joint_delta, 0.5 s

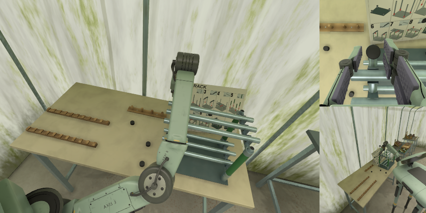R joints 39 112 -58 64 -83 100 3, 847 2 325, 40 23 -89, 50 -86 0, 37. Torso joints 569. Base. Camera 348 -272 781, 57 43 -70, 67 -74 9

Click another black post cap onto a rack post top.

R454543540428571548545506 B500500500
